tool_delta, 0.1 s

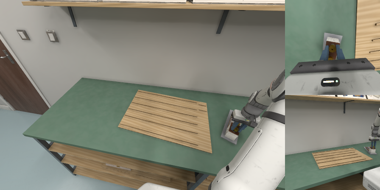R 536 602 408, 0 100 0, -92 0 40, 24. Base. Camera 698, 0 65 76, 100 0 0

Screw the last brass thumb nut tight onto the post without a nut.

R500500499500500512515
